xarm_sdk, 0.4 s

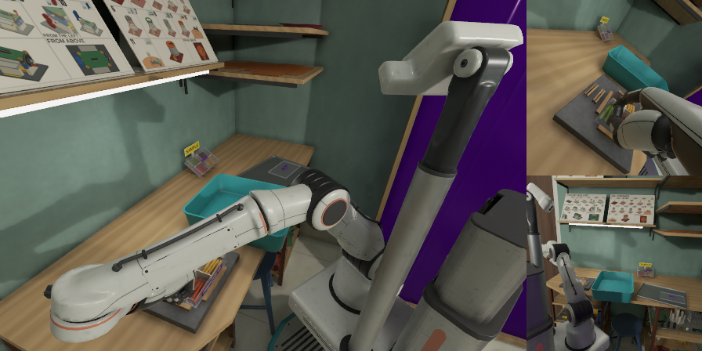R 255 540 64, 5 -6 -100, 62 -78 8, 0, tips 46 111 134, 41 156 172, 8 57 91, -14 54 84, -31 53 78. Base. Camera -177 585 652, 69 -52 -49, -58 -81 4
arm.set_servo_cartesian([255.4, 539.6, 63.6, 175.6, 0.0, 38.7])
arm.set_gripper_position(0)
arm.move_thumb(46.1, 110.5, 134.1)
arm.move_index(40.6, 156.0, 171.9)
arm.move_middle(7.6, 57.1, 90.9)
arm.move_ring(-14.2, 53.7, 83.6)
arm.move_little(-31.1, 52.9, 77.7)
base.move(0.0, 0.0, 0.0)

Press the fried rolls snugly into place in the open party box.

arm.set_servo_cartesian([255.8, 538.4, 43.9, 175.5, -0.2, 38.7])
arm.move_thumb(46.4, 110.5, 133.8)
arm.move_index(40.7, 156.0, 171.9)
arm.move_middle(7.6, 57.4, 91.1)
arm.move_ring(-14.0, 53.4, 83.2)
arm.move_little(-30.8, 52.9, 77.6)
